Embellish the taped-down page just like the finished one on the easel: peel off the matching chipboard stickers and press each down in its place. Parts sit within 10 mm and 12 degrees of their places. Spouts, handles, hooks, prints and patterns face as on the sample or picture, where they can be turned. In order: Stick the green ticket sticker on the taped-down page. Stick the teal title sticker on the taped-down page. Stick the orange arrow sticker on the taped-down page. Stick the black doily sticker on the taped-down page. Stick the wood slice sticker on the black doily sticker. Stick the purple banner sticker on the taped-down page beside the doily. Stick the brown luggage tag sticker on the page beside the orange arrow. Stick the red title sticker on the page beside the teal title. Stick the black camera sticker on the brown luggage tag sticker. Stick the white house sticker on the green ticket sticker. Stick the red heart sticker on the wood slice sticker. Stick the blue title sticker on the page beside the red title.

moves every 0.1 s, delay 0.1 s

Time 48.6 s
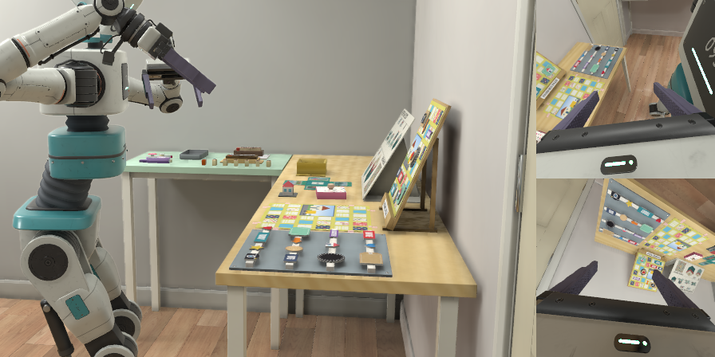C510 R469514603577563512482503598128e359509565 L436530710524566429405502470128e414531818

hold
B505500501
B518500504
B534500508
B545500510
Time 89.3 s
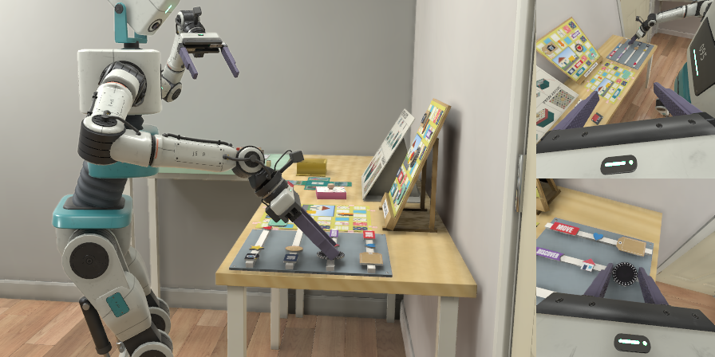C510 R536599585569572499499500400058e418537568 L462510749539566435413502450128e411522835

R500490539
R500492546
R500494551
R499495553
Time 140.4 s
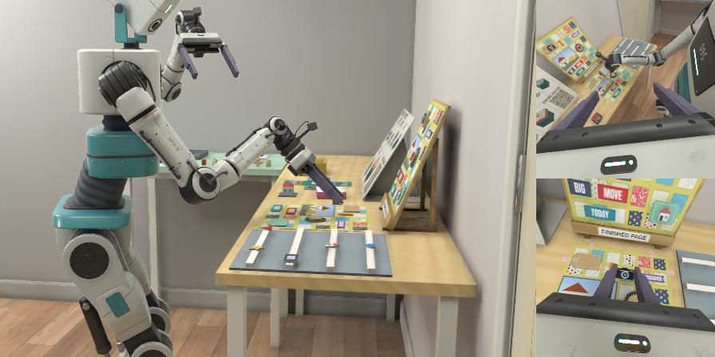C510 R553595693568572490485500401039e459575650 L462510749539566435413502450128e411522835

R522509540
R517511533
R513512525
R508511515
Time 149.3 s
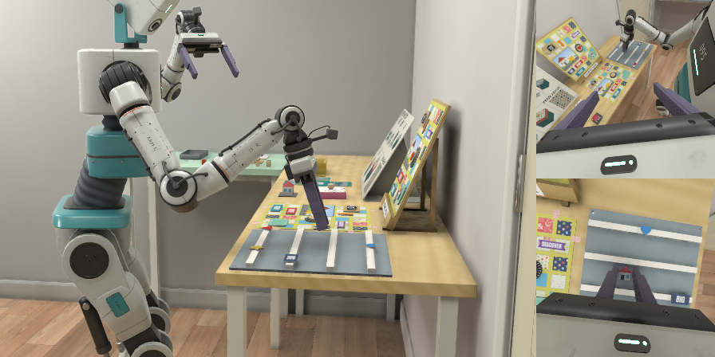C510 R533595623531595495486500401032e451572610 L462510749539566435413502450128e411522835

R479498547e501504510
R479499547e504496496
R479501547e508491491
R479503547e511490495
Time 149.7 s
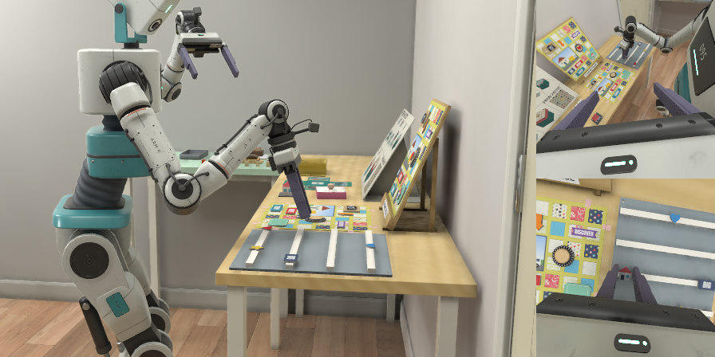C510 R524594643531595495486499401032e452574614 L462510749539566435413502450128e411522835

R479505546e512492501
R480508544e511496508
R482511541e509499512
R486513533e507499509
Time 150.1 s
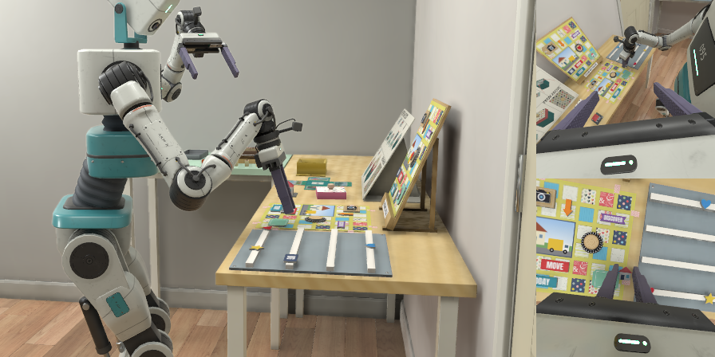C510 R515596663531595495486499401032e457571614 L462510749539566435413502450128e411522835

R490514523e505498504
R494512513e503497499
R497509506e501497496
R499505501
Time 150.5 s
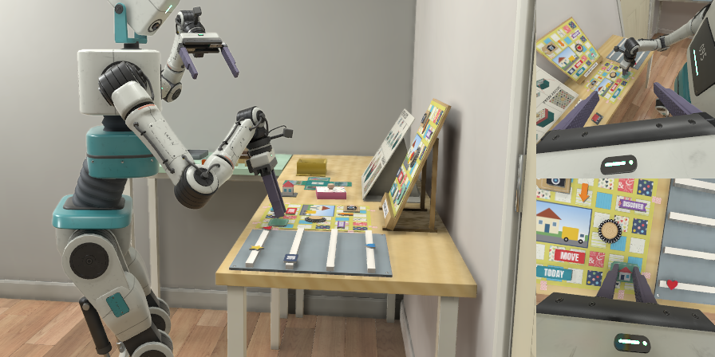C510 R510602674531595495486500401032e459570617 L462510749539566435413502450128e411522835

hold
hold
hold
R500503500
R500506500
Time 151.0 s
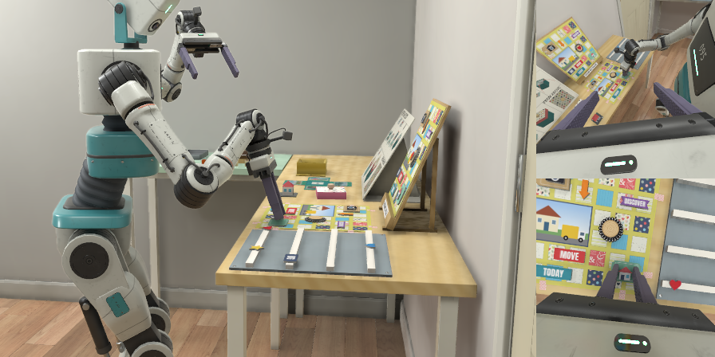C510 R510603675531595496486500401032e459570616 L462510749539565435413502450128e411522835

R500506500
R500504500500499500510
R500502500500499500507
R500501500
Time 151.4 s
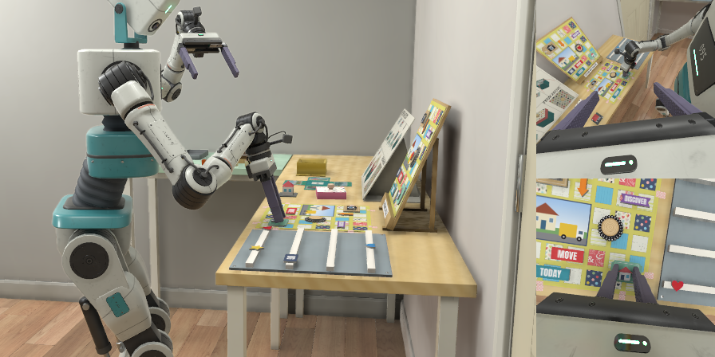C510 R510605675531595496487500401032e458570616 L462510749539565435413502450128e411522835

hold
hold
hold
hold
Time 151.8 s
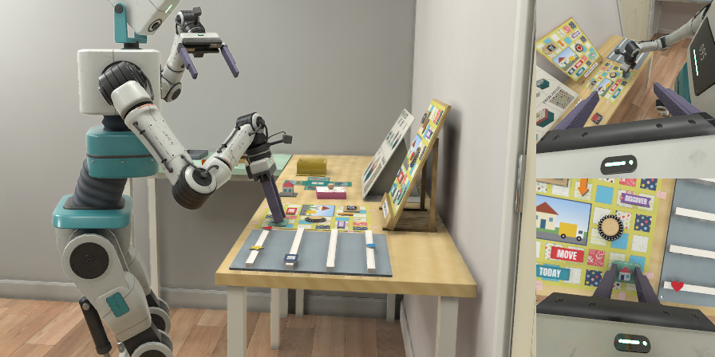C510 R510605675531595496487500401040e458570615 L462510749539565435413502450128e411522835

hold
R500491500e507493498
R500483500500500500473e513487497
R500487500e510490498
hold
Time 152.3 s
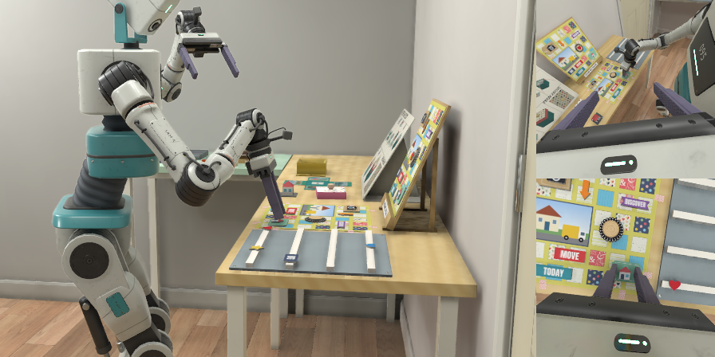C510 R510601675531595496487500401039e461568615 L462510749539565435413502450128e411522835

hold
hold
hold
R501501500
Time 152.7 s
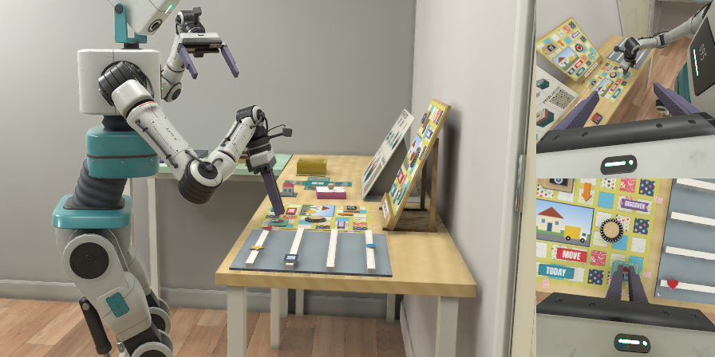C510 R510600675531595496487500401013e462567614 L462510749539566435413502450128e411522835

R502507500e502496496
R503512499e503493492
R501514499e500496493
R498512500
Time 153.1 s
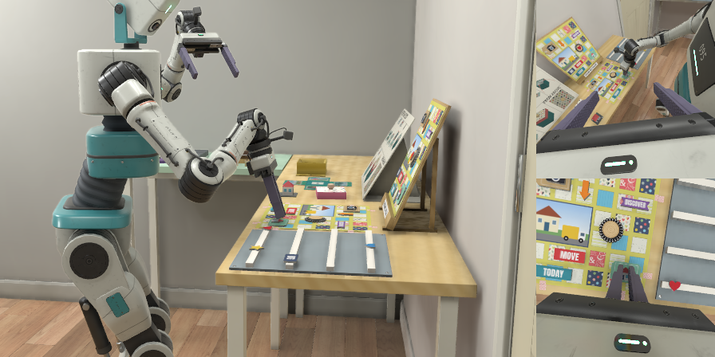C510 R510603675531595496487500401013e462566613 L462510749539565435413502450128e411522835

R498510501
L501501500
hold
hold
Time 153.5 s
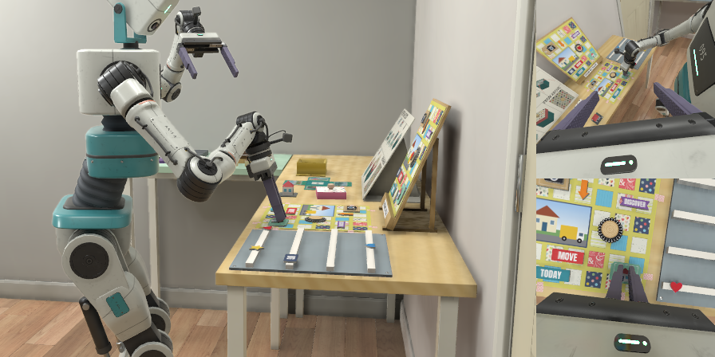C510 R510604674532595496486500401013e462565612 L461510749539565435413503450128e411522835

R499504500
R501497499
R501490498e506491497
R499484494500500500525e510483491
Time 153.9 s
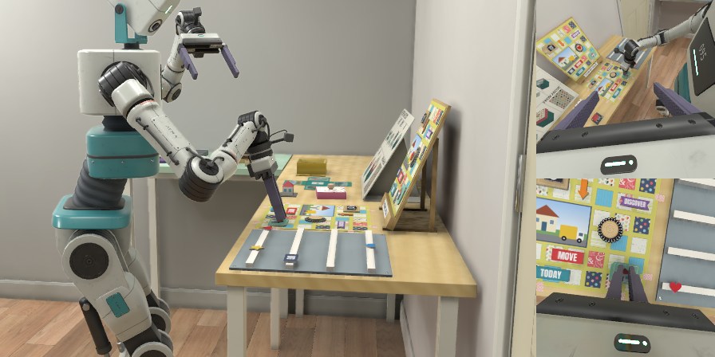C510 R511603674531595496487500401013e462565612 L462510749539566435413502450128e411523835

R496482485e508477479
R494483476e503472469
R492487466e493471461
R490492459500501500500e481476458
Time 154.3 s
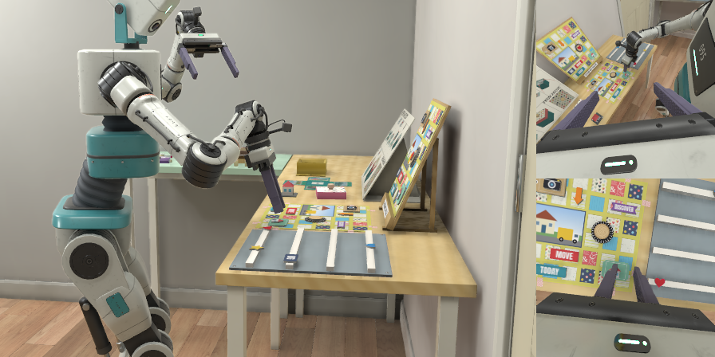C510 R509596666531595496487500401038e465556603 L462510749539565435413502450128e411523835

R490497459
R491503462
R493508470500500501500
R495510478
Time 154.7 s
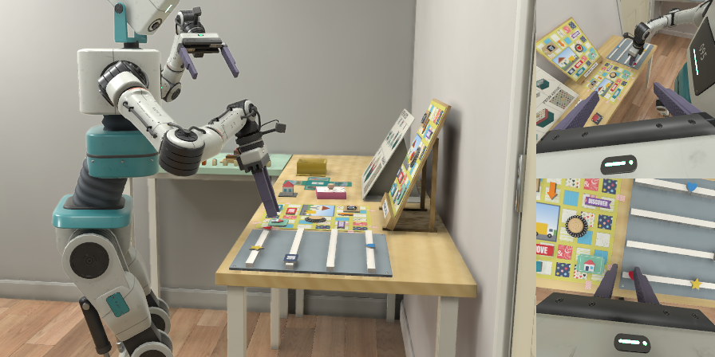C510 R505596649531595496486500401038e455546586 L462510749539565435413502450128e410522835

R497510488
R499508495
hold
R500501499
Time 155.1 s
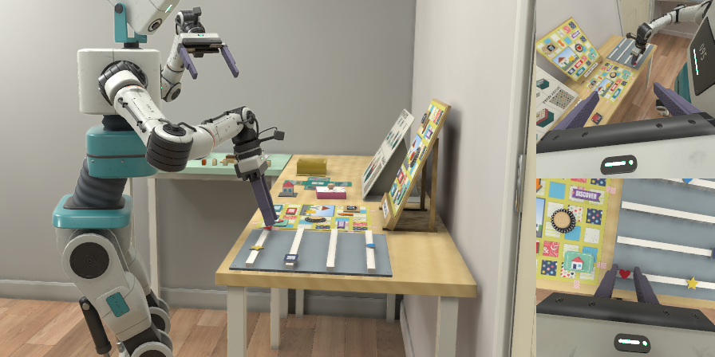C510 R503599644530595496486500401038e449543581 L462510749539565435413502450128e410522835

hold
hold
R499504500
R499508501
R500508501
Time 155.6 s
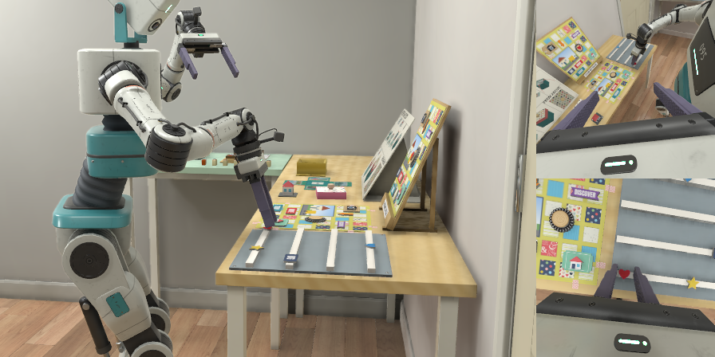C510 R503601644530595495486500401038e449543580 L462510749539565435413502450128e410522835

R500506500
R500504500
hold
hold
R500501499500500500474
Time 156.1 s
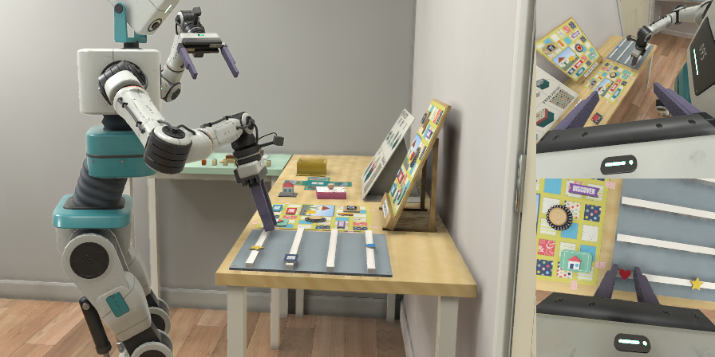C510 R503603645531595496486500401037e449544581 L462510749539565435413502450128e410522835

hold
hold
R500501499
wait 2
R501498500
R502494501
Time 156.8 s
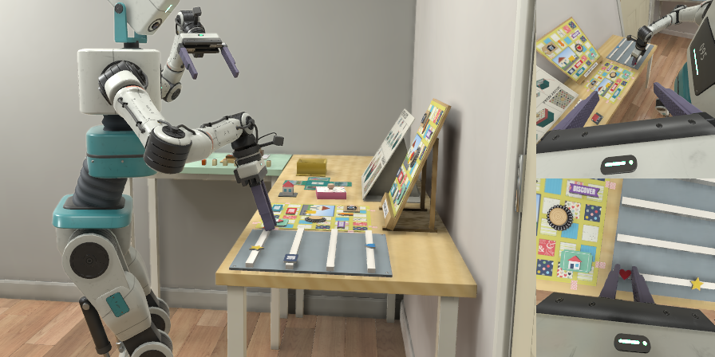C510 R503602645531595496486500401026e449544580 L462510749539565435413502450128e410522835

R506489506
R510486513
R518485521
R524487528
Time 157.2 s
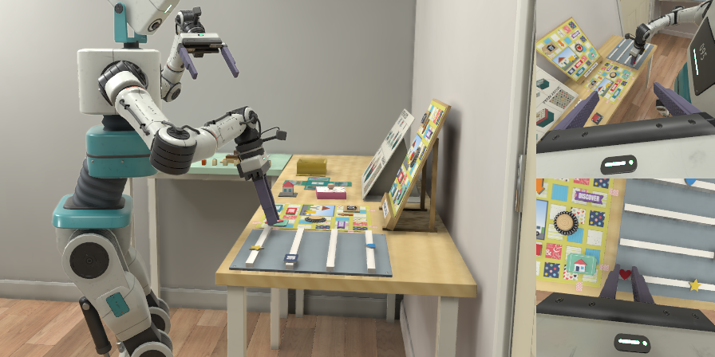C510 R506598647531595496486500401026e452545583 L462510749539566435413502450128e410522835

R529490534
R532493538
R534497540
R534501540
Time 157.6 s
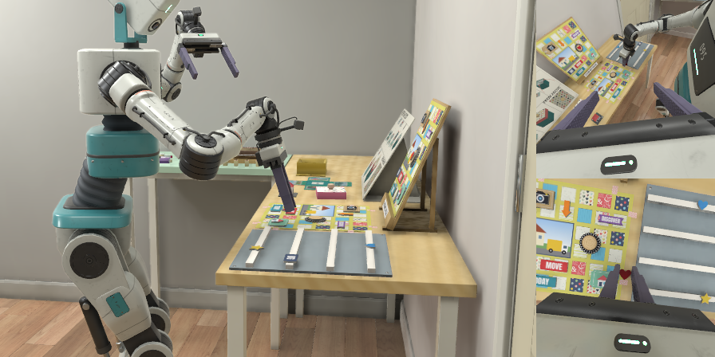C510 R518594661530595495486500401026e466551600 L462510749539566435413502450128e410522835

R532505537
R529509534e517498534
R523513527
R516516518
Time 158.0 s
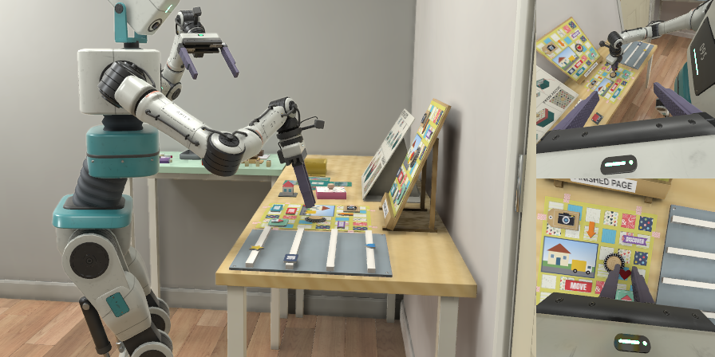C510 R532596678530595495486499401026e476551618 L462510749539566435413502450128e410522835

R508514509
R503511504
R501506501
hold
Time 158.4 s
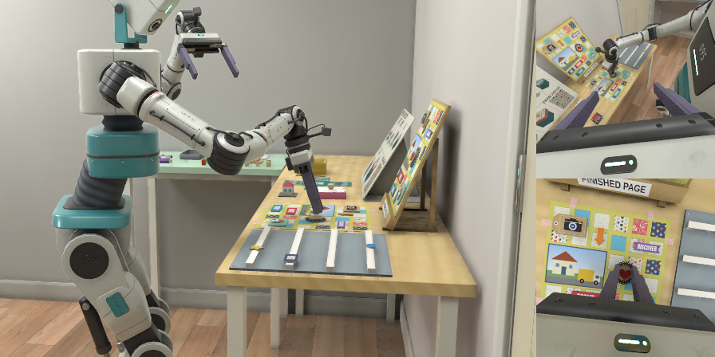C510 R536601683530595495486500401026e477552623 L462510749539566435413502450128e411522835

hold
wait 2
R501503500
R501506499
R501506500
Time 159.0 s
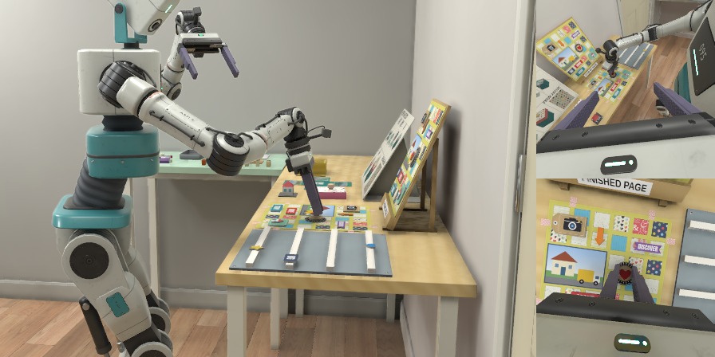C510 R537602683531595496486500401026e477552623 L462510749539565435413502450128e410522835

R500505500500500500510
R500503500500500500507
hold
hold
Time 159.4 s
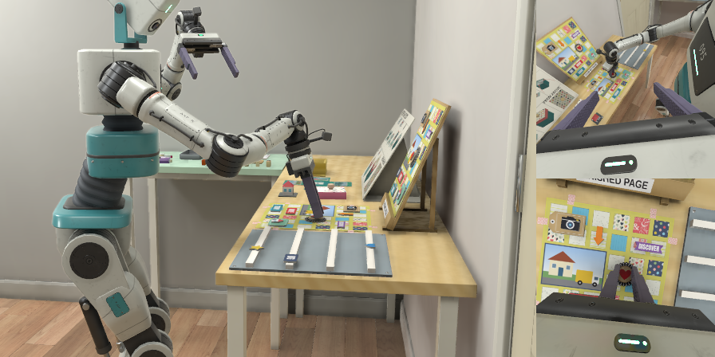C510 R537604683531595496486500401026e477553623 L462510749539565435413502450128e410522835

hold
hold
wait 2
R500491500
R500483500500500500479
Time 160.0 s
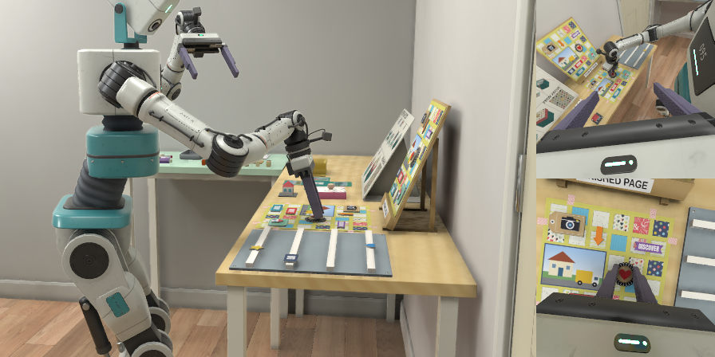C510 R537604683531595496486500401034e477553623 L462510749539565435413502450128e410522835

R500486500
hold
hold
hold
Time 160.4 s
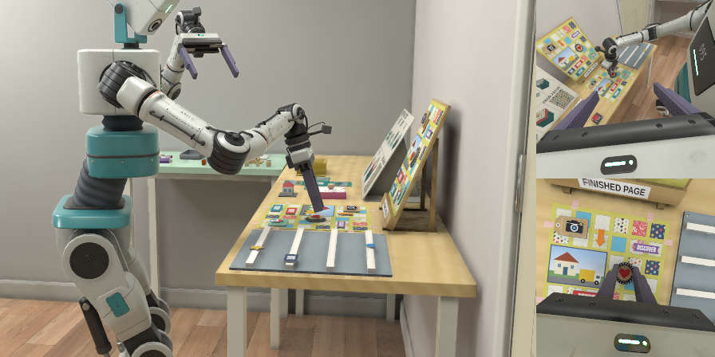C510 R537599683531595496486500401023e478552623 L462510749539565435413502450128e410522835

hold
R500501500
R501507500
R501513500
R499514501
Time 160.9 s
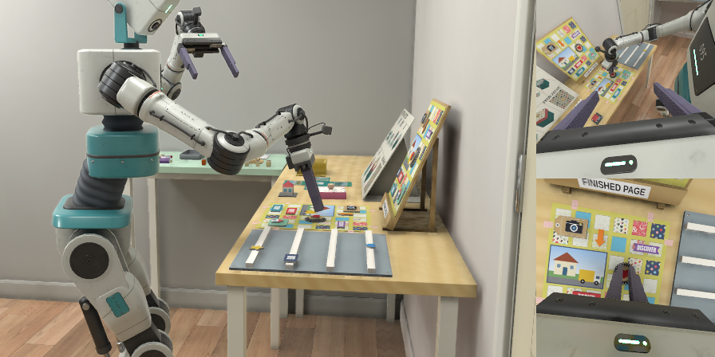C510 R537601683531595496486500401013e477552623 L462510749539565435413502450128e410522835

R498512500
R498510500
hold
hold
